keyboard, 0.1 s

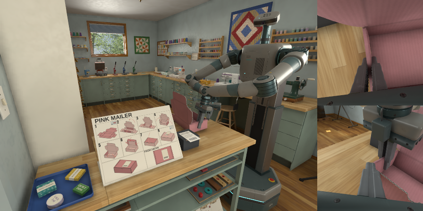R 361 454 1102, -43 40 -81, -88 1 47, 0. L 281 500 1059, -20 98 -8, -37 0 93, 8. Base. Camera 544, 0 30 95, 100 1 0

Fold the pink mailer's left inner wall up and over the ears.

R> f3 w1 L> x4
